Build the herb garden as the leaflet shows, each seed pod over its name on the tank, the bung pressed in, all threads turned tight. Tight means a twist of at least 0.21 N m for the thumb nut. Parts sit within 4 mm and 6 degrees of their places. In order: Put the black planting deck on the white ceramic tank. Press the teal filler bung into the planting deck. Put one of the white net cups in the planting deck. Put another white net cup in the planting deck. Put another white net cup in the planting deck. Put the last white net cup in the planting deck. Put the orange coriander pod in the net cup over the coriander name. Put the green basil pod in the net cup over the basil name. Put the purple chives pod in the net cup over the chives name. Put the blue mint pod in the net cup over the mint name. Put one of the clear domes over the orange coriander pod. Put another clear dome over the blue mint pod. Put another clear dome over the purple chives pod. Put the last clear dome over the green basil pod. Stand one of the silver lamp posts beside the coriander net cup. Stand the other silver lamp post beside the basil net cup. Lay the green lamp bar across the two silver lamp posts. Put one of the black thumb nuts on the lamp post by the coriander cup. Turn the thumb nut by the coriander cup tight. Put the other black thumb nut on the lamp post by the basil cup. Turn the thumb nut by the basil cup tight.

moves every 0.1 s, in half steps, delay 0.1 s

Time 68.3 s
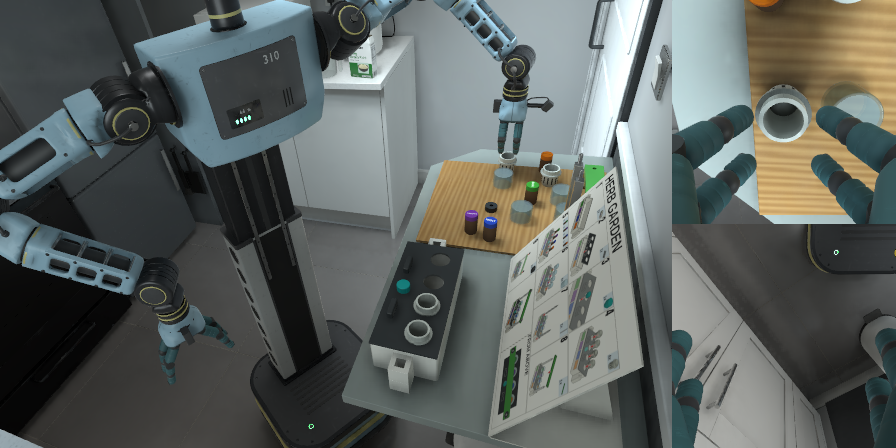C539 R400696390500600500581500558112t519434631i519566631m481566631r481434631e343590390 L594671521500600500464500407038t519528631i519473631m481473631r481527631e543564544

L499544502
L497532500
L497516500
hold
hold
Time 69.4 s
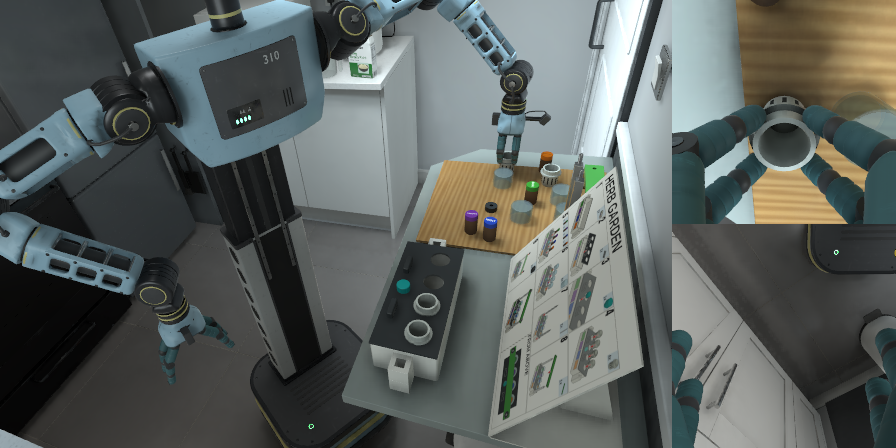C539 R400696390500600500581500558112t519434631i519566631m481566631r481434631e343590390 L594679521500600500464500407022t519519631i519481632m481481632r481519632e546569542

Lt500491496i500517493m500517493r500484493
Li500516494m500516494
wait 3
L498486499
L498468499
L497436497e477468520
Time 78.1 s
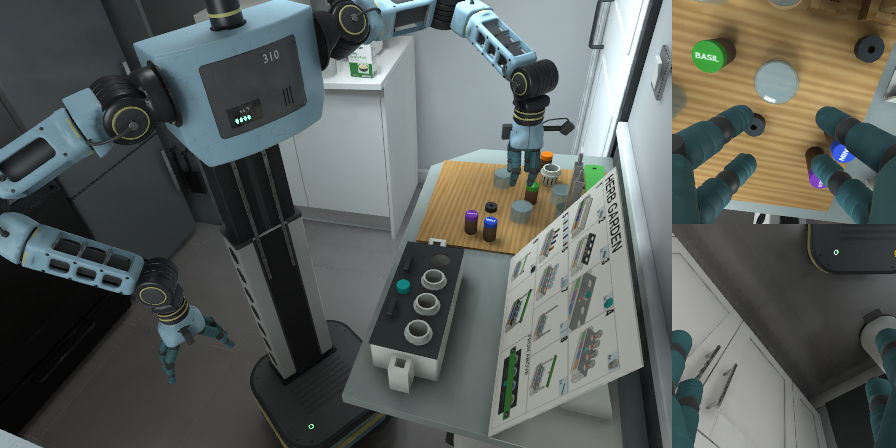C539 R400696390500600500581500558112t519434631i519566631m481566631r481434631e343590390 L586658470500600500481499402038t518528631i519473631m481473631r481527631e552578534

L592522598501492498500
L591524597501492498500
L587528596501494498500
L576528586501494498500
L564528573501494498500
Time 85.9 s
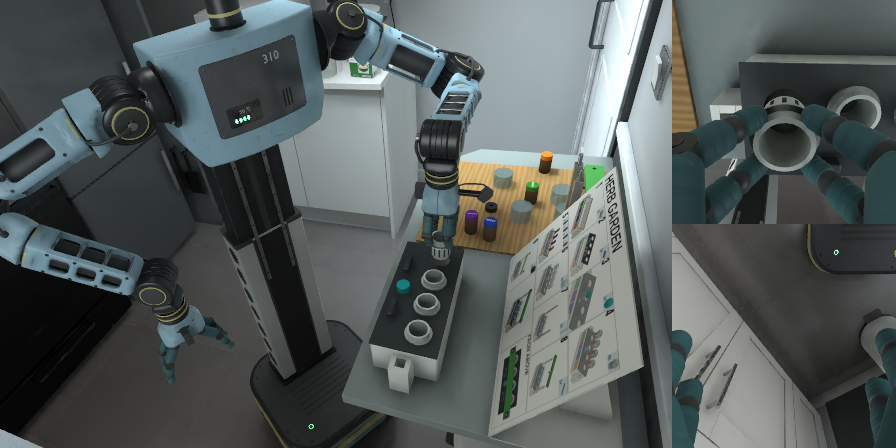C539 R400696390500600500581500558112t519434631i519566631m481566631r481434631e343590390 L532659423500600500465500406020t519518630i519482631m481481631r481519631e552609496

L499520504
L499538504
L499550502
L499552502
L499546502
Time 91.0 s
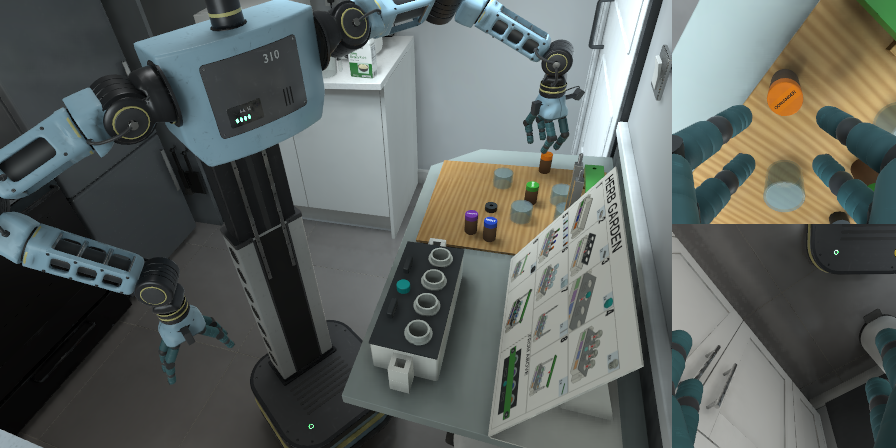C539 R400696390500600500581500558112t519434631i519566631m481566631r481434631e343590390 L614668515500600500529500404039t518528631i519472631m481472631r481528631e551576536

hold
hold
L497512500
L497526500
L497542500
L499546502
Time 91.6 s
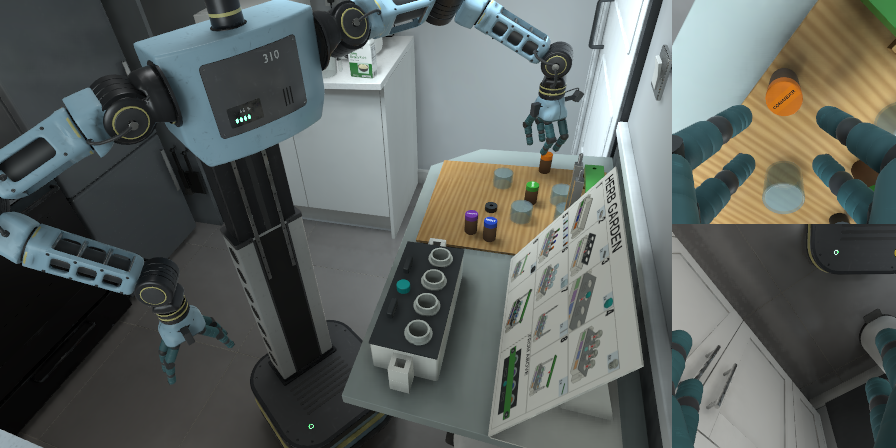C539 R400696390500600500581500558112t519434631i519566631m481566631r481434631e343590390 L614669514500600500529500404039t518528631i519472631m481472631r481528631e551577536

L497542500
L496530502
L496516502
hold
hold
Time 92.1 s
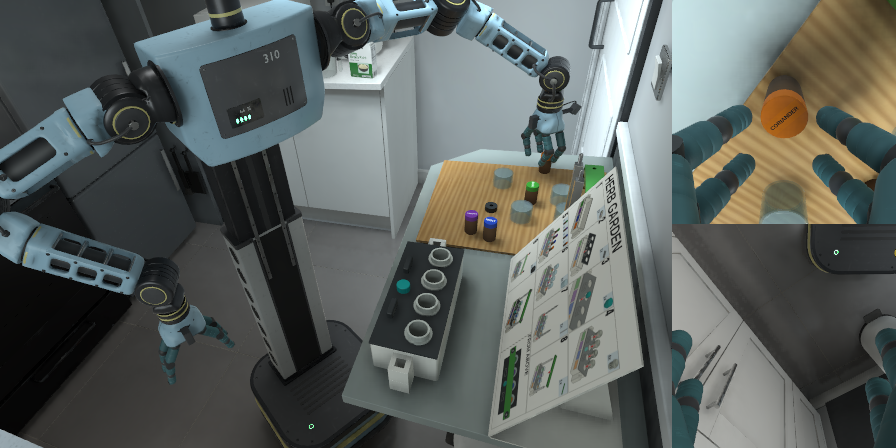C539 R400695390500600500581500558112t519434631i519566631m481566631r481434631e343590390 L614677514500600500529500404039t518528631i519472631m481472631r481528631e552582534

hold
Lt500489500i500512500m500512500r500488500
hold
L499496502t500499500i500502500m500502500r500498500
Lt500497499i500506498m500506498r500494498
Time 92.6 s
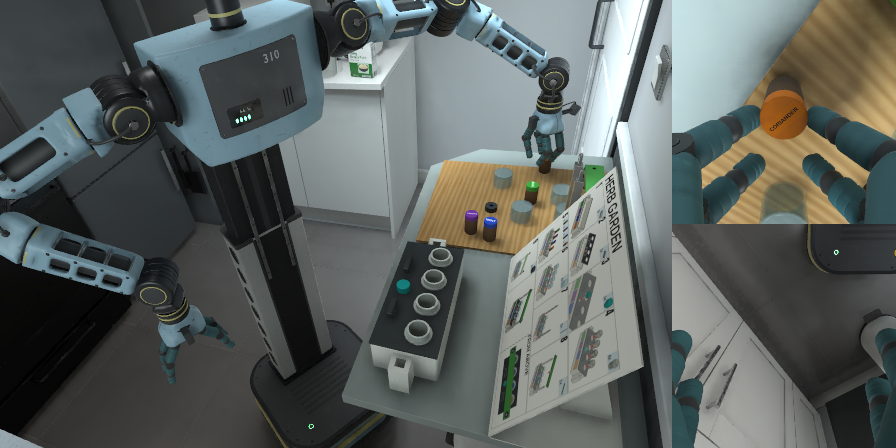C539 R400696390500600500581500558112t519434631i519566631m481566631r481434631e343590390 L614678514500600500529500404025t518520631i519479632m481481631r481519631e552582534

Lt500494497i500512495m500509496r500491496
Lt500490497i500515495m500514495r500486495
Lm500510497r500490497
hold
Lm500502500r500499500
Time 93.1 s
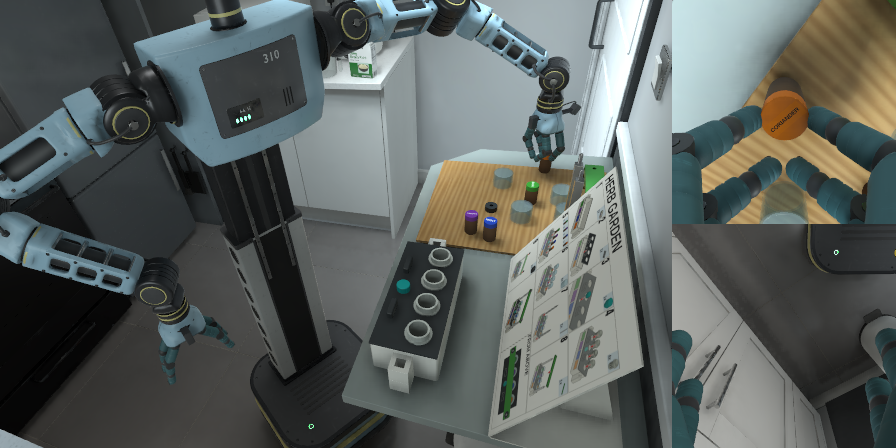C539 R400696390500600500581500558112t519434631i519566631m481566631r481434631e343590390 L614677515500600500529500404024t518520630i519480630m481492627r481508627e552582534

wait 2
L495486496
L491470489
L474446469500502500500
L458432448
L439428424500502500500
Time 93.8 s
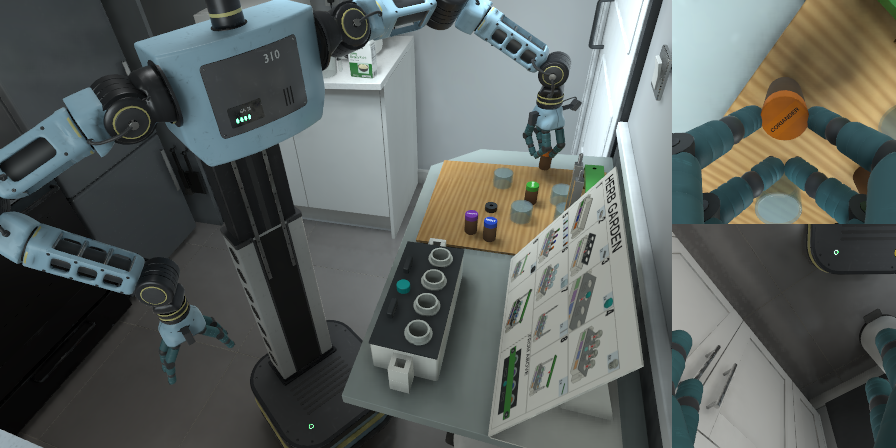C539 R400695390500600500581500558112t519434631i519566631m481566631r481434631e343590390 L612672511500600500528500404024t518520630i519480630m481493627r481508627e551579535

L426434408500502500500e482452521
L419444398
L415452393499504502500
L415458390
L414464389499504502500
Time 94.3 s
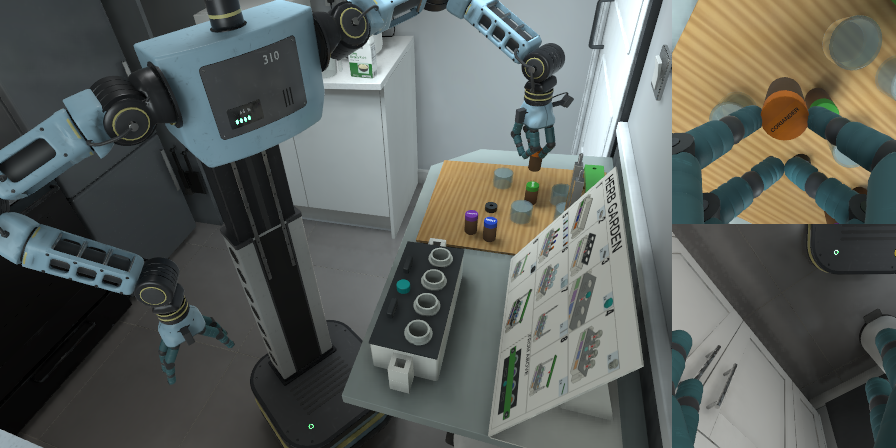C539 R400696390500600500581500558112t519434631i519566631m481566631r481434631e343590390 L596660491501600500527500404024t518520630i519480630m481493627r481508627e548569539

L415468387
L414470389499502502500
L414472389499502502500
L414476389499504502500
L415478387
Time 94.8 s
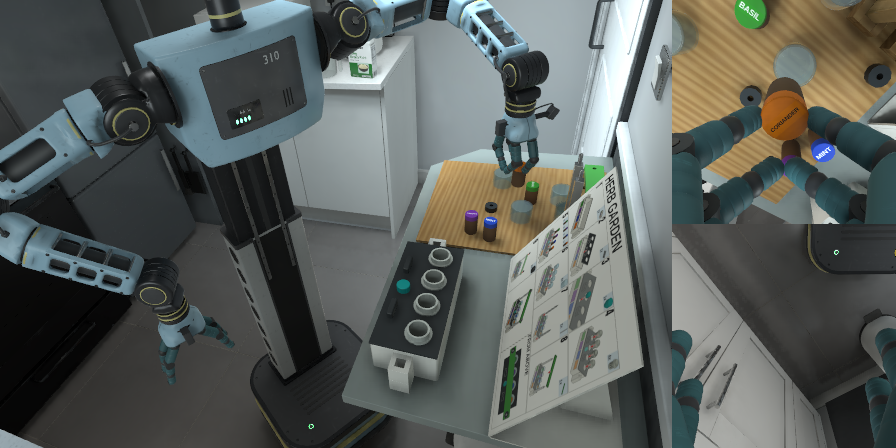C539 R400696390500600500581500558112t519434631i519566631m481566631r481434631e343590390 L578653468500600500525500403024t518520630i519480630m481493627r481508627e551574536

L415480387499504502500
L413482386e524584420
L412482387
L412484387498504499500
L414486389
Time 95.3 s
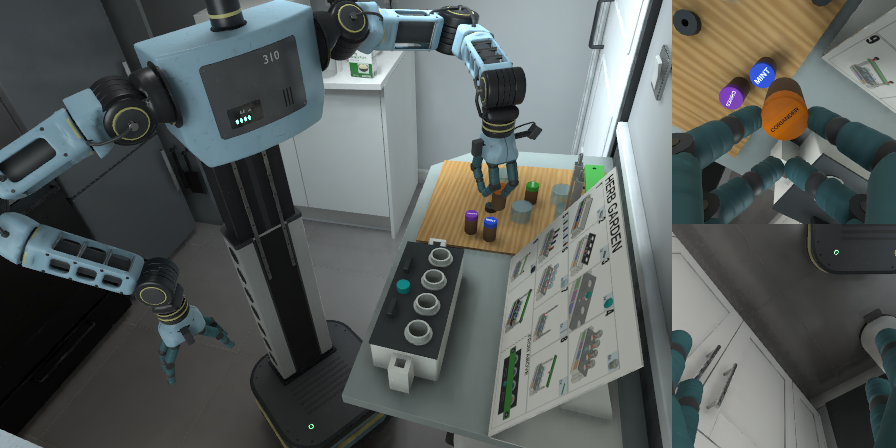C539 R400696390500600500581500558112t519434631i519566631m481566631r481434631e343590390 L560649443500600500523500403024t518520630i519480630m481493627r481508627e556591522

L414488389498504499500
L412490387
L412490387500504500500
L412492387
L414494389499504502500e471514372
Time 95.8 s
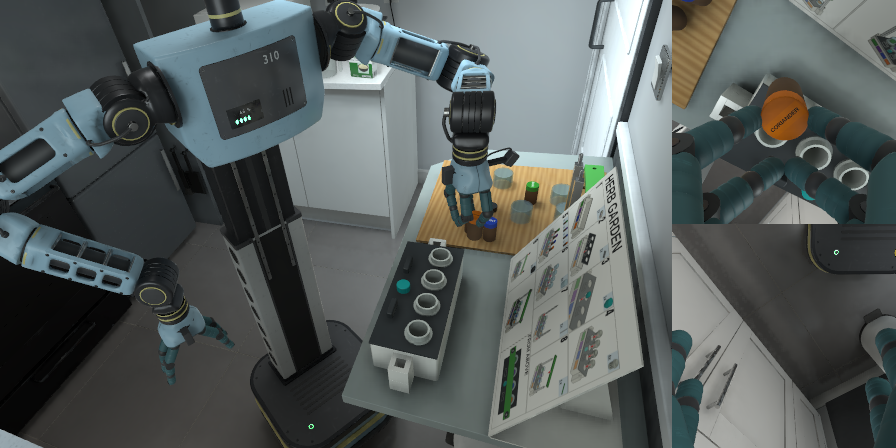C539 R400696390500600500581500558112t519434631i519566631m481566631r481434631e343590390 L542647419500600501520501402024t518520630i519480630m481493627r481508627e555604496

L414498389e467498376
L414500389497504500500
L415502390
L415506390
L418512393497502500500
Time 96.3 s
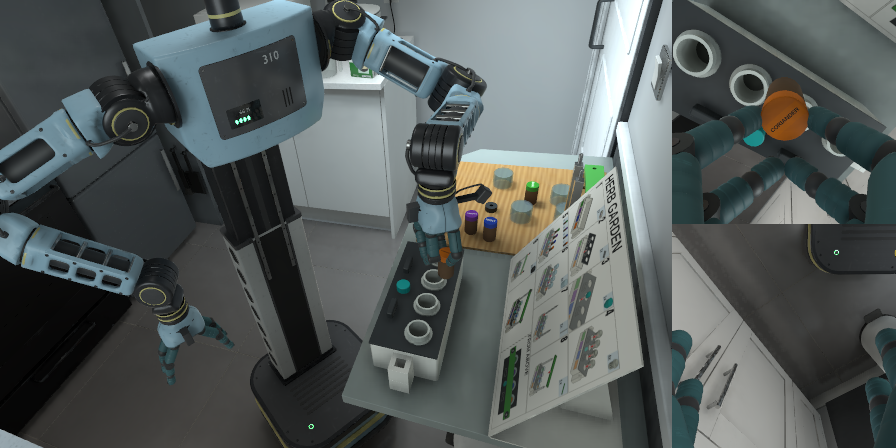C539 R400696390500600500581500558112t519434631i519566631m481566631r481434631e343590390 L523647395500600501518501402024t518520630i519480630m481493627r481508627e547606469

L426520405
L439526421497502500500
L459526446497502500500
L476526469
hold
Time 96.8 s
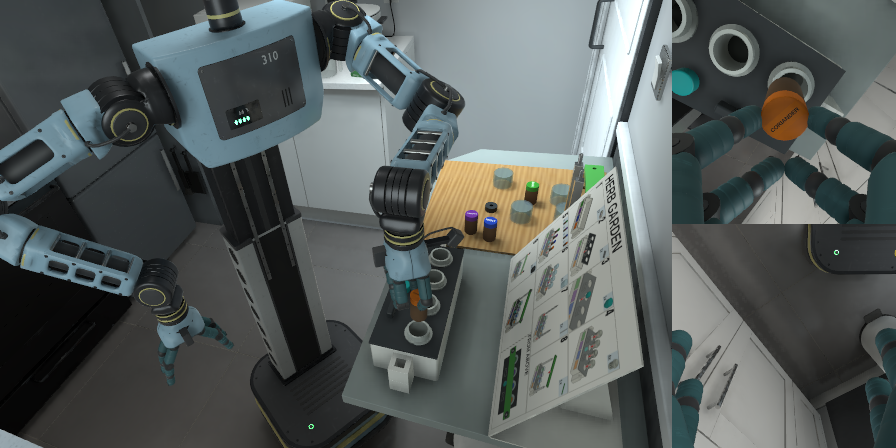C539 R400696390500600500581500558112t519434631i519566631m481566631r481434631e343590390 L509652377500600501516501401024t518520630i519480630m481493627r481508627e532603450

L498508499
L500502503
hold
hold
hold
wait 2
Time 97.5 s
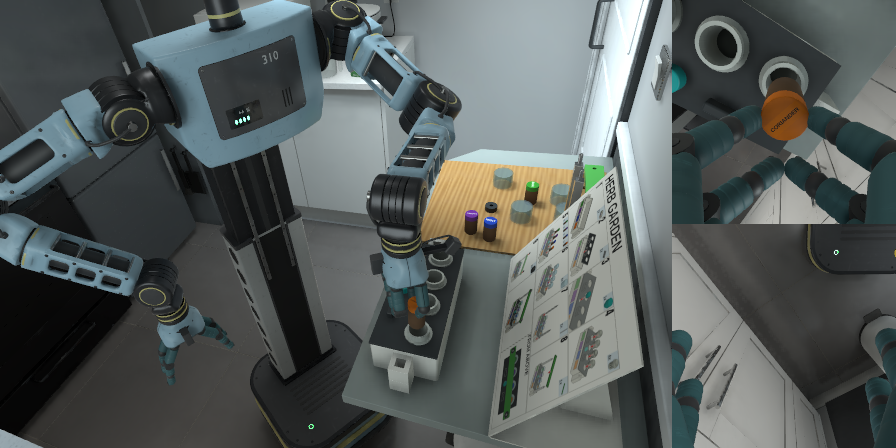C539 R400696390500600500581500558112t519434631i519566631m481566631r481434631e343590390 L509654376500600500516500401024t518520630i519480630m481493627r481508627e530604449

L503500505
hold
L502500507
L500498506
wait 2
L503510503
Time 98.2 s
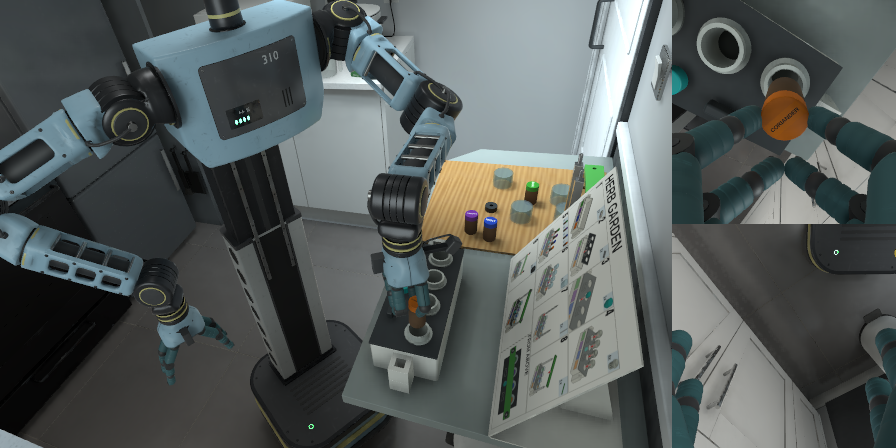C539 R400696390500600500581500558112t519434631i519566631m481566631r481434631e343590390 L509654376500600500516500401024t518520630i519480630m481493627r481508627e531604450

L503524503
L502544501
L500558503
L500560503
L502554504
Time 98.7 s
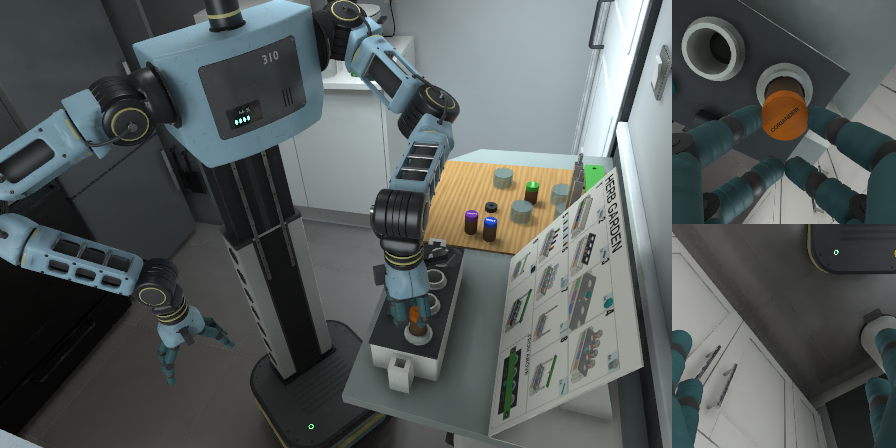C539 R400696390500600500581500558112t519434631i519566631m481566631r481434631e343590390 L509660376500600500516501401024t518520630i519480630m481493627r481508627e530606450

L502540504
L502524504
L500512503
hold
hold
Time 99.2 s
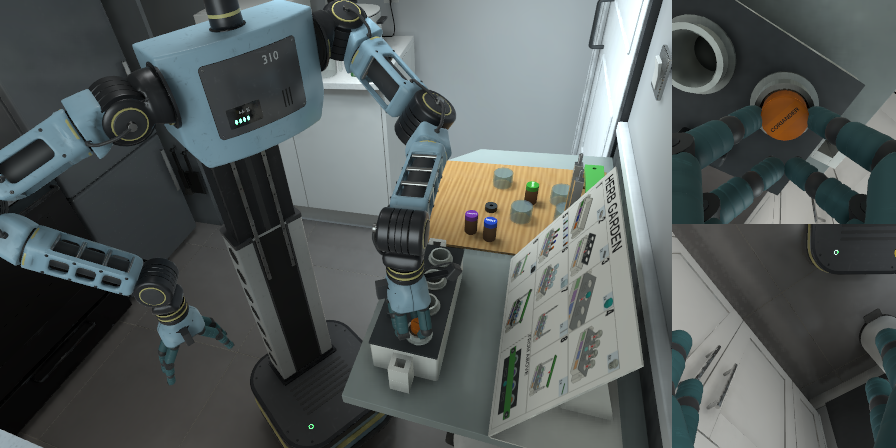C539 R400696390500600500581500558112t519434631i519566631m481566631r481434631e343590390 L509668376500600500516500401024t518520630i519480630m481493627r481508627e528608450

hold
Lt500494499i500510498
L500496503t500498499i500503499
Lt500501500i500499500m500499500r500501500
L500494503t500503499i500497499m500497500r500503500
L500482506t500505500i500495500m500494501r500506501
L503466508t500502501i500498500m500491502r500508502
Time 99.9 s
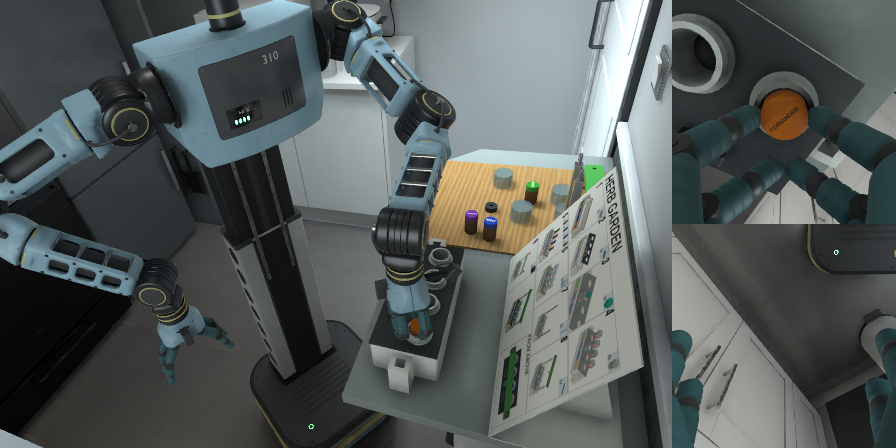C539 R400696390500600500581500558112t519434631i519566631m481566631r481434631e343590390 L509668376500600500516500401027t518521630i519479631m481492627r481509627e528608450

L518444526500504500500t500505501i500495501m500486503r500513503
L536428547500506500500t500503500i500496500m500486502r500513502
L557432575500510500500t500503500m500489502r500511502e569496564
L572446597500512500500i500498500m500493501
L584464611500514500500r500504501
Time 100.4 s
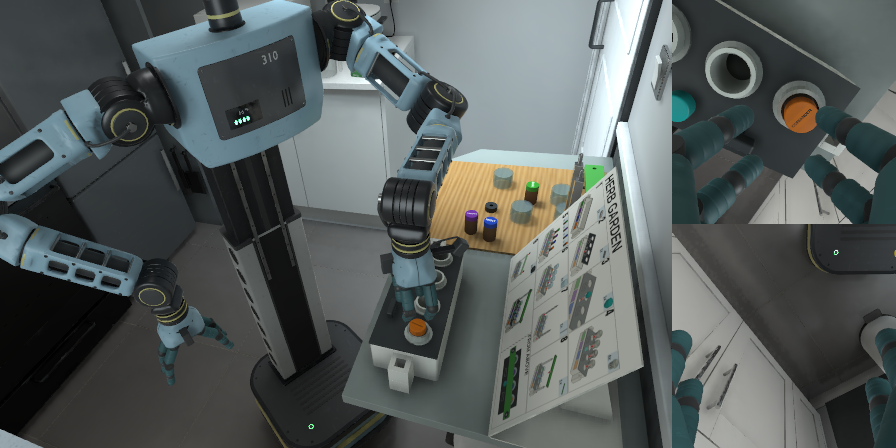C539 R400696390500600500581500558112t519434631i519566631m481566631r481434631e343590390 L514657382500600499513499401039t518528631i519473631m481476630r481524630e536606456

L587476617502516501500
L588488618503516500500
L588494618503516500500m500499500
L588500618503516500500r500501500
L588502618502516501500
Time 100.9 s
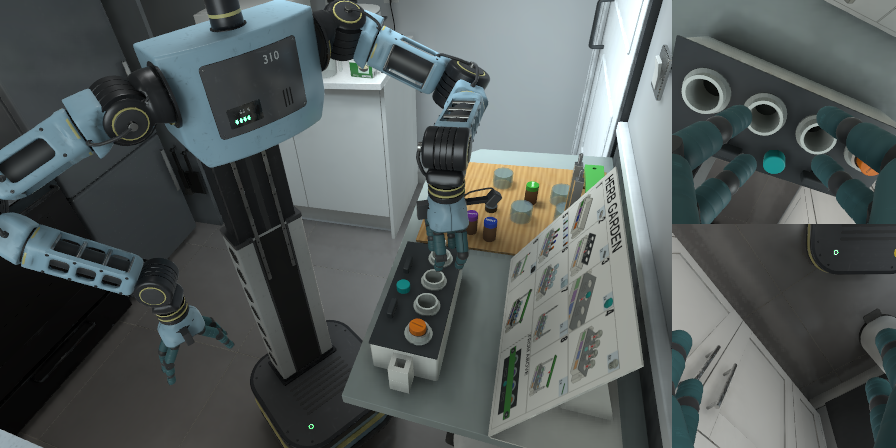C539 R400696390500600500581500558112t519434631i519566631m481566631r481434631e343590390 L530652403500600499503499400040t518528631i519472631m481473631r481527631e551605479

L588506618503516500500
L588510618503516500500
L588512618503516500500
L587514617502516501500
L587514617500516500500
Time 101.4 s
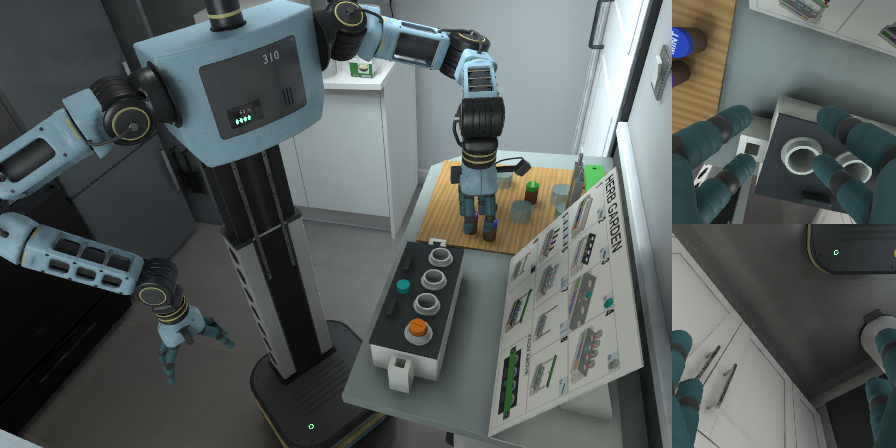C539 R400696390500600500581500558112t519434631i519566631m481566631r481434631e343590390 L551654429500600499491499400040t518528631i519472631m481472631r481528631e557598506

L585516616500516500500
L587518614501516498500
L587520614501516498500
L587522614501516498500
L585522613500514500500
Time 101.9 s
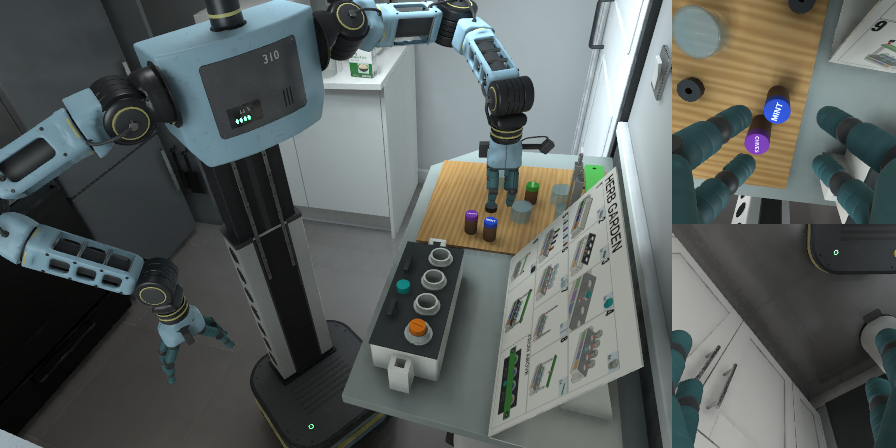C539 R400696390500600500581500558112t519434631i519566631m481566631r481434631e343590390 L570658453500600499479499402040t518528631i519472631m481472631r481528631e555586527

L585526613500514500500
L582528610501514498500
L574528601501514498500
L563528586501512498500
L544524562501510498500
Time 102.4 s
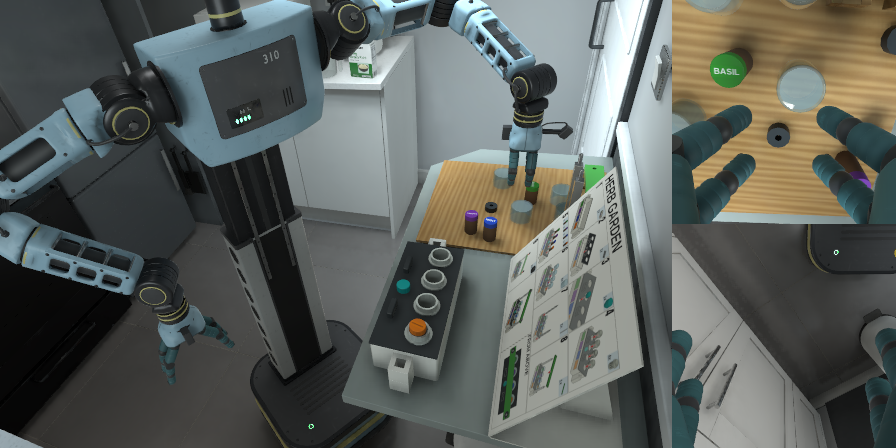C539 R400696390500600500581500558112t519434631i519566631m481566631r481434631e343590390 L586663474499600500469499405040t518528631i519472631m481472631r481528631e551577535

L527520539
L511512520
hold
hold
hold
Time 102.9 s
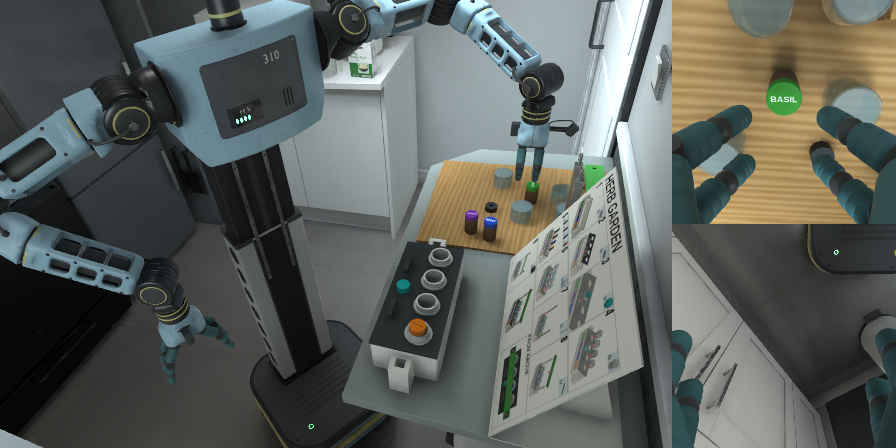C539 R400696390500600500581500558112t519434631i519566631m481566631r481434631e343590390 L595667485500600500464500407040t518528631i519472631m481472631r481528631e551576536

hold
hold
hold
L496498499
L494498498
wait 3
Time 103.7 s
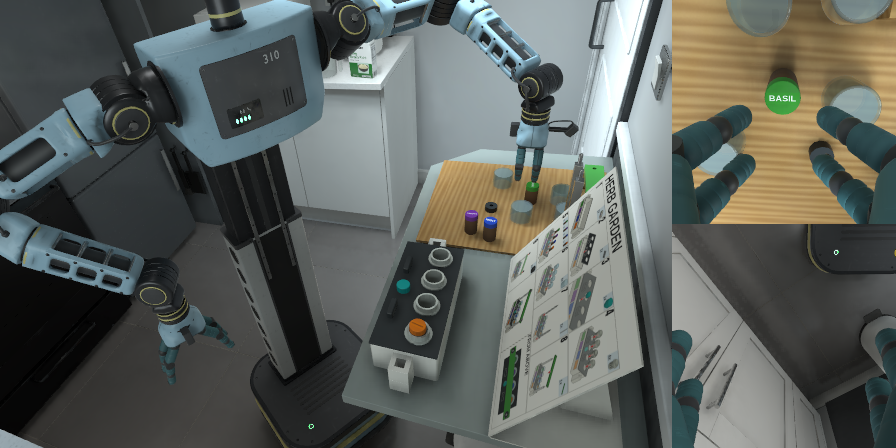C539 R400696390500600500581500558112t519434631i519566631m481566631r481434631e343590390 L594667485500600500464500407040t518528631i519472631m481472631r481528631e551576536

L499512504
L499526504
L499542504
L497548503
L499542502
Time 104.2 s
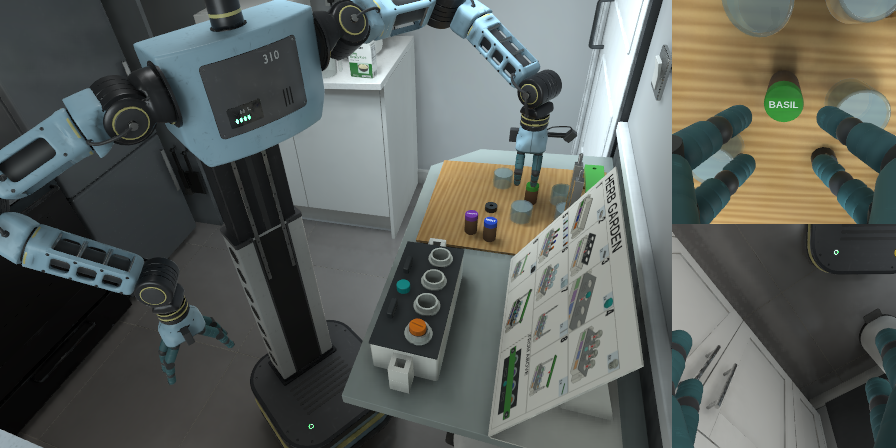C539 R400696390500600500581500558112t519434631i519566631m481566631r481434631e343590390 L594672485500600500464500407040t518528631i519472631m481472631r481528631e551578535

L499530502
L499514502498500499500
hold
hold
hold
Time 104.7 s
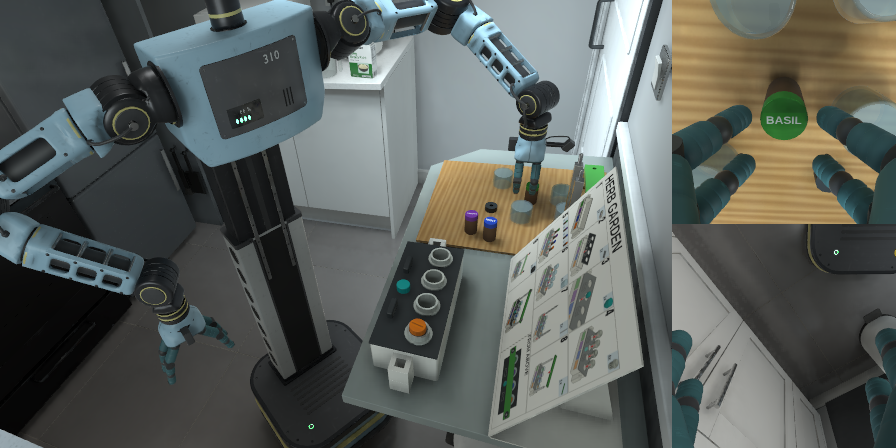C539 R400696390500600500581500558112t519434631i519566631m481566631r481434631e343590390 L594677485500600500464500407040t518528631i519472631m481472631r481528631e552581534

Lt500494500i500506500m500505500r500494500
Lt500488500i500512500m500511500r500488500
Lt500496500i500503500m500503500r500497500
Lt500496499i500507499m500507499r500493499
Lt500495498i500511496m500510497r500491497
Lt500492497i500514495m500512496r500488496
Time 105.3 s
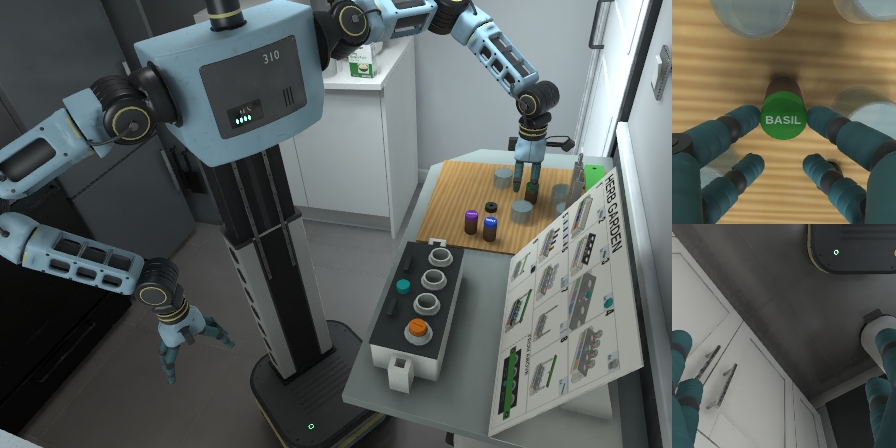C539 R400696390500600500581500558112t519434631i519566631m481566631r481434631e343590390 L594677485500600500464500407027t518521631i519478631m481479631r481521631e552581534

Li500512496
Lt500491498i500513496m500506498r500493498
hold
Lr500498500
hold
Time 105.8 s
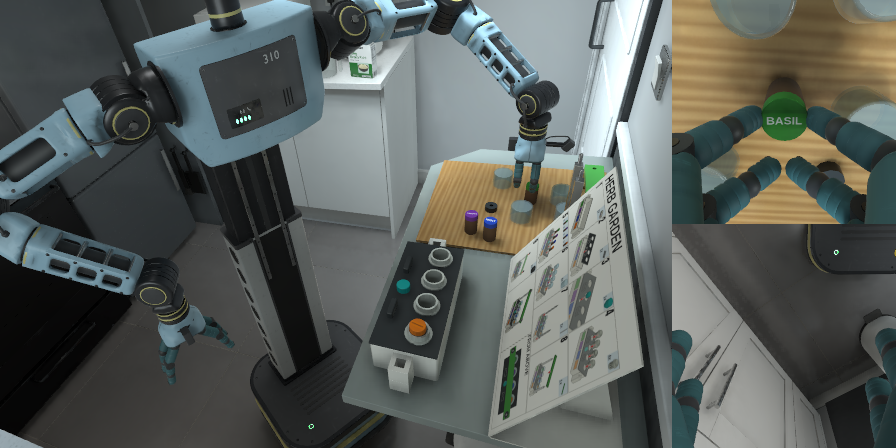C539 R400696390500600500581500558112t519434631i519566631m481566631r481434631e343590390 L594677485500600500464500407024t518520631i519480631m481491627r481508627e552581534

hold
L497484500
L497466500
L494434498
L487412491
L462406467500496500500
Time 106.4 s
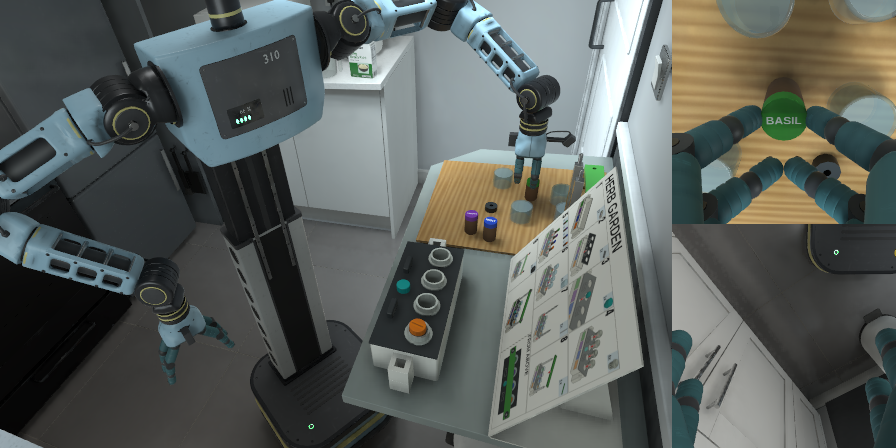C539 R400696390500600500581500558112t519434631i519566631m481566631r481434631e343590390 L594673485500600500464500407024t518520631i519480631m481492627r481508627e551578535

L436416445500492500500
L415434424500490500500
L404450415499490502500
L400464408500490503500
L397472408500488503500
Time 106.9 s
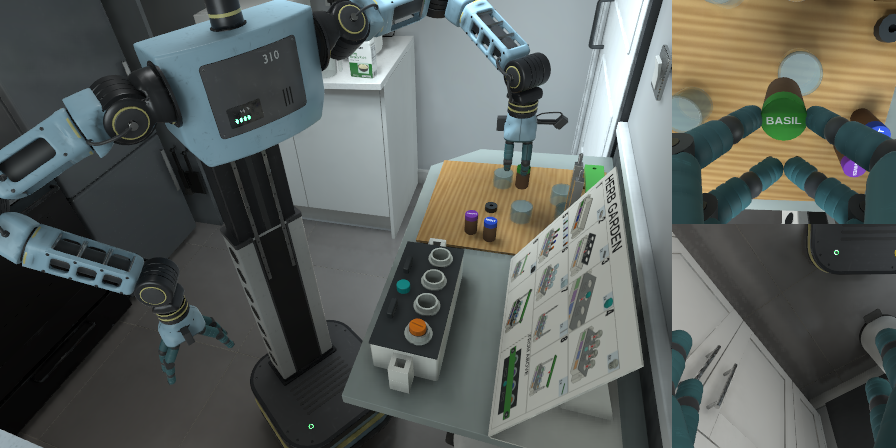C539 R400696390500600500581500558112t519434631i519566631m481566631r481434631e343590390 L582656473501600500469500405024t518520631i519480631m481492627r481508627e550573537

L397478408499488502500
L397482408499488502500
L396484406499488502500e525566440
L396488406500488500500e526570424
L396490406500490500500
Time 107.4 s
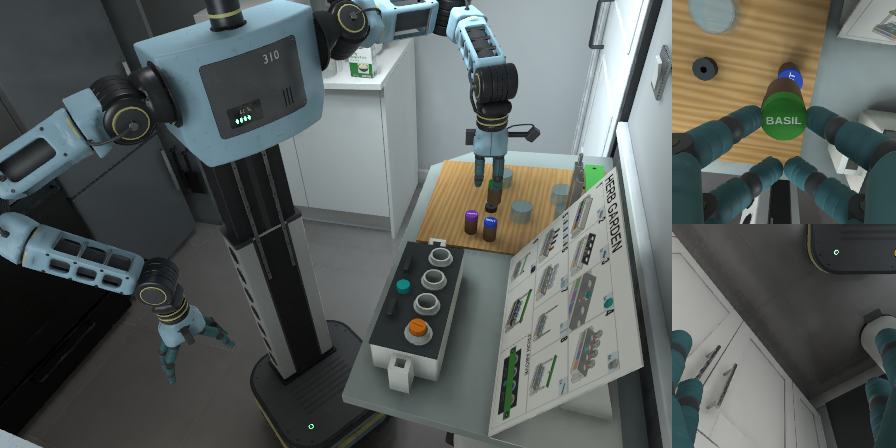C539 R400696390500600500581500558112t519434631i519566631m481566631r481434631e343590390 L560652454500600500477500403024t518520631i519480631m481492627r481508627e554584529

L395494407500490500500
L397498408499490502500
L400502411499488502500
L409506422499490502500
L421510432498492499500
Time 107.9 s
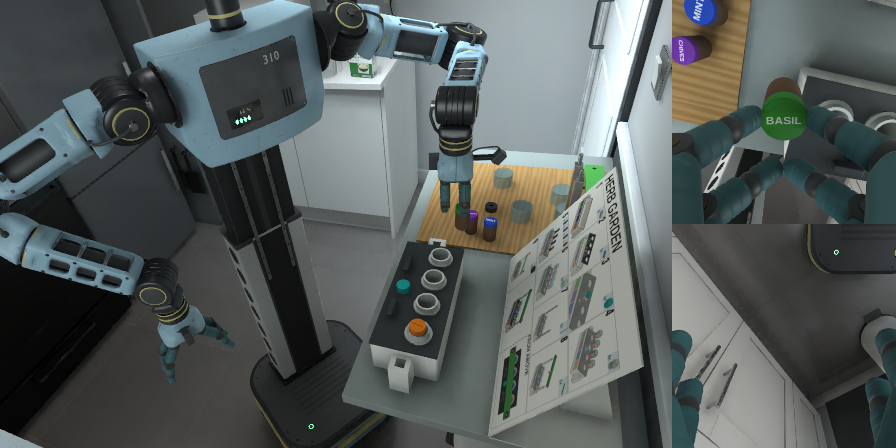C539 R400696390500600500581500558112t519434631i519566631m481566631r481434631e343590390 L538651434500600500485500401024t518520631i519480631m481492627r481508627e557599508

L444514452498494499500
L464514472
L484510488
hold
hold
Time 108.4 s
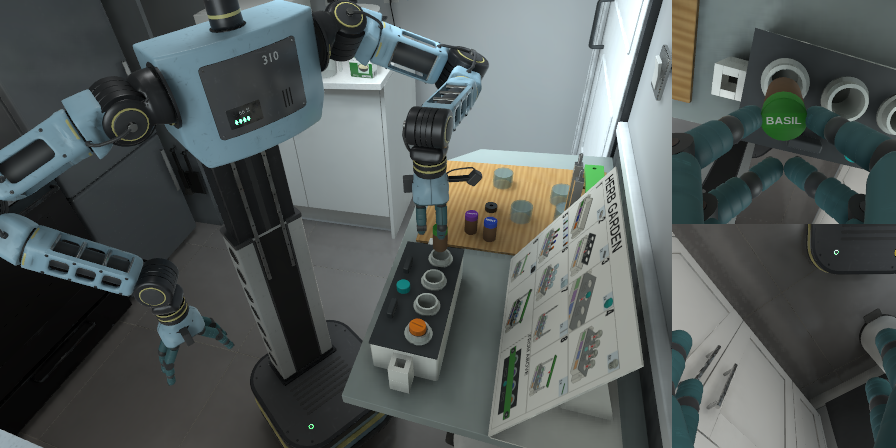C539 R400696390500600500581500558112t519434631i519566631m481566631r481434631e343590390 L527653423501600500490500401024t518520631i519480631m481492627r481508627e554606494

L500500503499500502500
hold
L499498502
L499504502
L500516503
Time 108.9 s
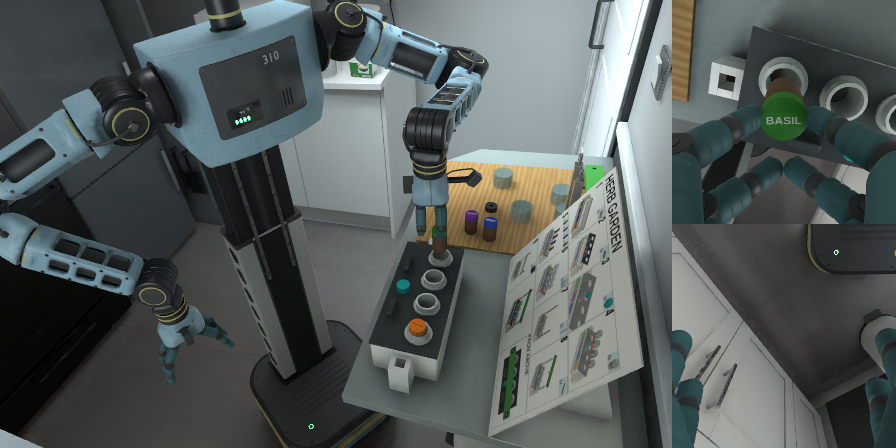C539 R400696390500600500581500558112t519434631i519566631m481566631r481434631e343590390 L526654423500600500490500401024t518520631i519480631m481492627r481508627e554606494

L502526504
L502528504
L500534503
L502542501
L499548502
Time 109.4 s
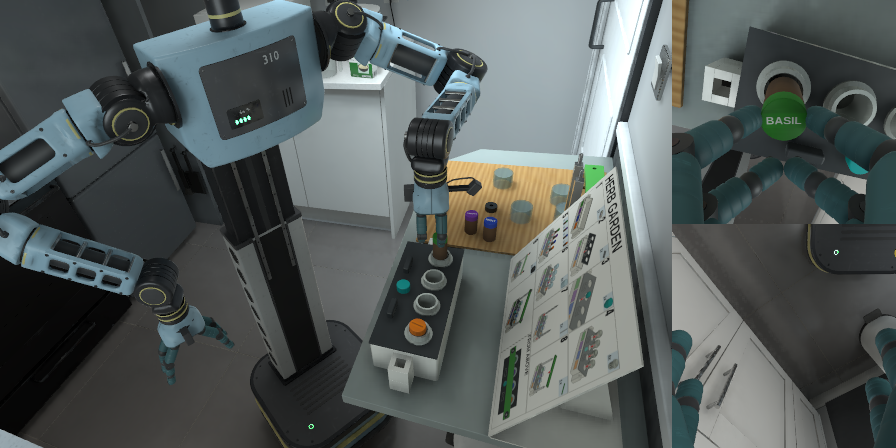C539 R400696390500600500581500558112t519434631i519566631m481566631r481434631e343590390 L527659423500600500490500401024t518520631i519480631m481492627r481508627e554607495

L500546503
L500538503
L500526503
L500514503
hold
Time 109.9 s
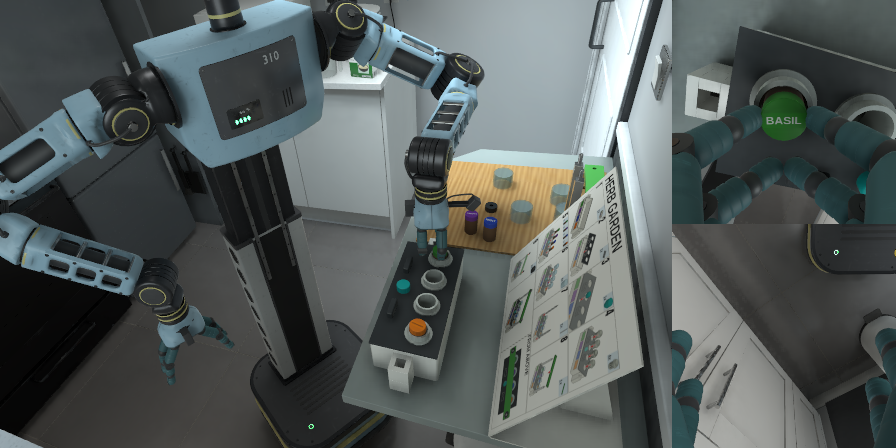C539 R400696390500600500581500558112t519434631i519566631m481566631r481434631e343590390 L527667423500600500490500401024t518520631i519480631m481492627r481508627e552610495

L499502502
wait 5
L502500504
hold
hold
Lt500493497i500511497m500498501r500502500
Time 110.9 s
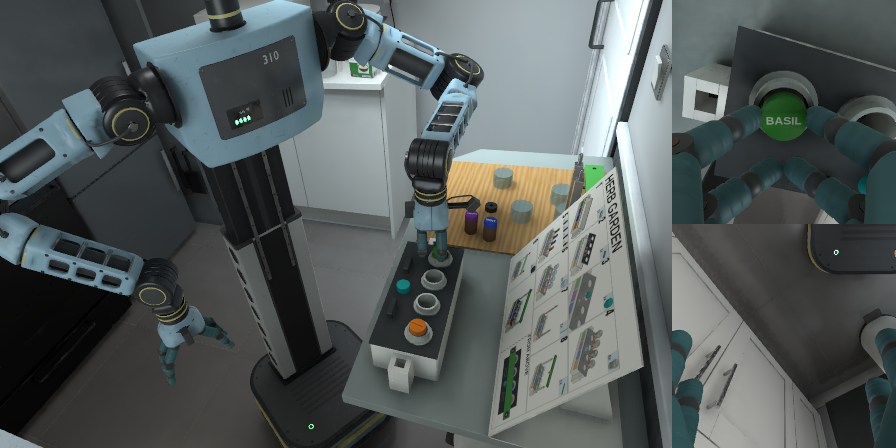C539 R400696390500600500581500558112t519434631i519566631m481566631r481434631e343590390 L527668423500600500490500401024t518520631i519480631m481492627r481508627e552610496

Lt500496499i500506499m500494503r500506502
Li500505499m500493503r500507502
hold
L500498503t500498499i500503499m500499500r500501500
Lt500500499i500501500m500504499r500496499
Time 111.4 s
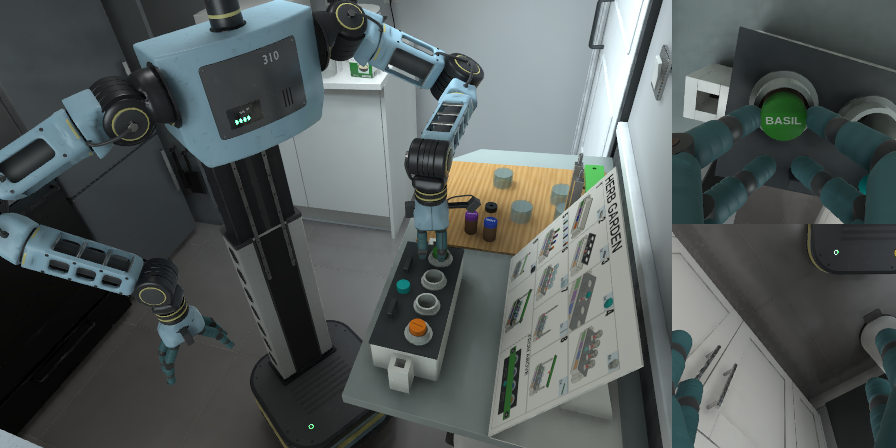C539 R400696390500600500581500558112t519434631i519566631m481566631r481434631e343590390 L527668423500600500490500401025t518520631i519479631m481486629r481514629e552610496

Lt500502500i500498500m500502499r500498499
L500498503t500504500i500496500m500499499r500501499
L500490503t500507501i500493500m500490501r500510501
L500478503i500495500m500488502r500512502
L507458514m500488502r500512502
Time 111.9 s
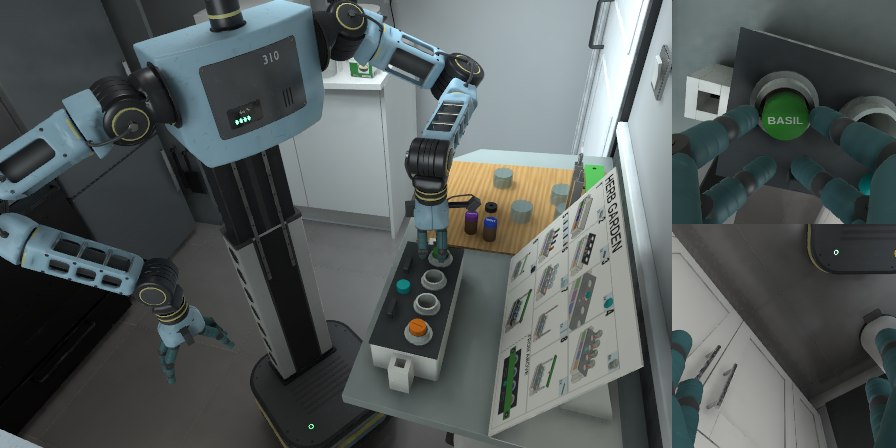C539 R400696390500600500581500558112t519434631i519566631m481566631r481434631e343590390 L527668423500600500490500401031t518523630i519476631m481487628r481513628e552610496

L516434530500502500500t500501500m500492502r500509502
L532428554500504500500m500495501
L550442583500508500500m500497501
L562470603502510501500m500498500
L570496615502512501500r500501500
